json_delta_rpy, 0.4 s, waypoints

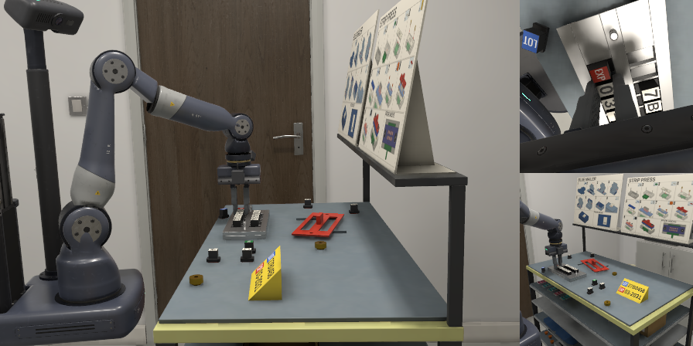R 441 112 45, 0 0 -100, 99 -17 0, 18. Base. Camera 351 -1225 342, 11 98 -15, 99 -11 -4

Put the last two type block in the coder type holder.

{"arm": {"position": {"x": 0.6, "y": -0.3, "z": 1.1}, "grip": 0.29}}
